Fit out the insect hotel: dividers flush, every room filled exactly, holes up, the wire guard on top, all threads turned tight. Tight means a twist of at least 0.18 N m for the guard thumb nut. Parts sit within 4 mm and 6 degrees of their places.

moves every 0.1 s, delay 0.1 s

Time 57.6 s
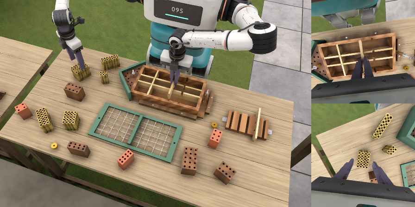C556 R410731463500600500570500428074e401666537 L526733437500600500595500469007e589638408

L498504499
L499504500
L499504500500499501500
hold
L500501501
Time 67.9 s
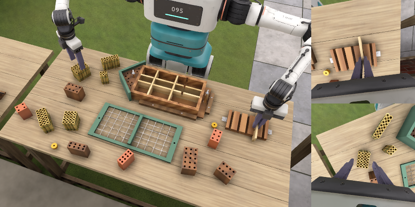C556 R410731463500600500570500428074e401666537 L617747389500600500595500469007e661665447

L500476500
L500462500
L498452501500502500500
L492447505500509500500
L485449509501517500500
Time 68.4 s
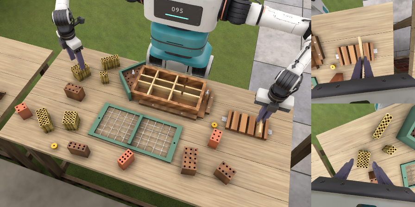C556 R410731463500600500570500428074e401666537 L616729389500600499594500466007e662664449

L478466513501524499500
L474486515501530499500e494490491
L472497516501532500500e495490492
L472499516500532501500
L472500517500532501500
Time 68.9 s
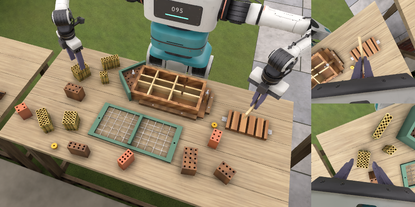C556 R410731463500600500570500428074e401666537 L603716397501600500564499424007e659659444

L472500516501532500500
L472500516501532500500
L472501516500532501500
L472500516500532501500
L472500517500532500500e487487485
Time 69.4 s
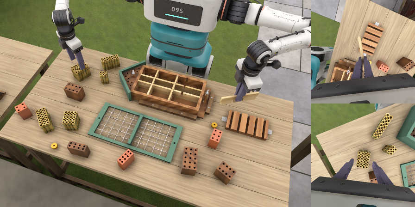C556 R410731463500600500570500428074e401666537 L587716405500600500507500400007e654654437

L471500516500532500500e485485484
L472500516501532500500
L472500516501532501500
L472500516500531501500
L473500517500531501500
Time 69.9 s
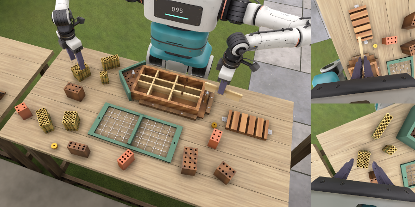C556 R410731463500600500570500428074e401666537 L571716414500600500447500415007e643647426

L472500516500532501500e476488484
L472500516500532500500
L472499516501532500500
L472500516501532500500
L472500516500532501500
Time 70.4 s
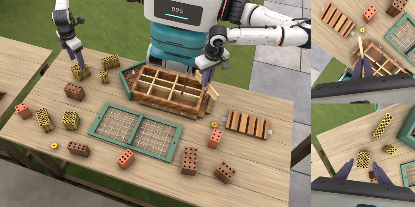C556 R409731463500600500570500428074e401666537 L555716423501600500407501462007e627642416

L472500517500532501500e469493487
L473502516500531500500e468494488
L476509514500527500500e470501488
L480518511501522501500e474507490
L487526507501515501500
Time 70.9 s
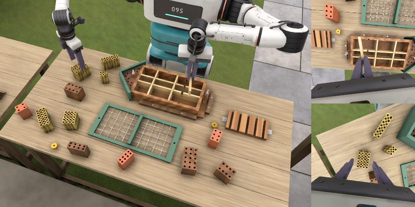C556 R409731463500600500570500428074e401666537 L541719432501600500402501519007e610641409

L493531504500509501500
L497529502
L499522501
L500512500500500500500
hold
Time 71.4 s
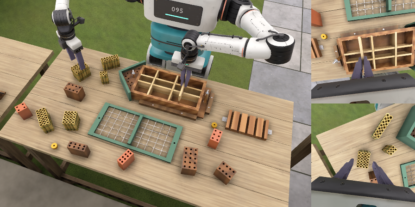C556 R410731463500600500570500428074e401666537 L538733434500600500405500531007e605649406

L500500500
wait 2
L499501500
L498503499
L498504499
L499503500
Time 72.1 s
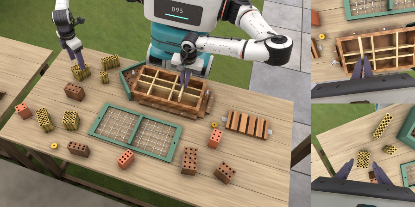C556 R409731463500600500570500428074e401666537 L537735433500600500405500531007e605649406

L500502500
L500501501
L500501502
L501501502
hold
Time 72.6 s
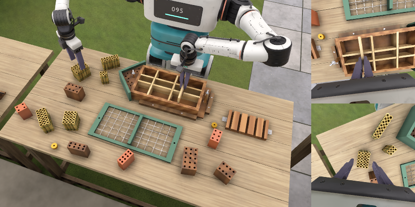C556 R409731463500600500570500428074e401666537 L537736434500600500405500531007e604650406

L500501500
L500501499
L500502499
L500504499
L500505500
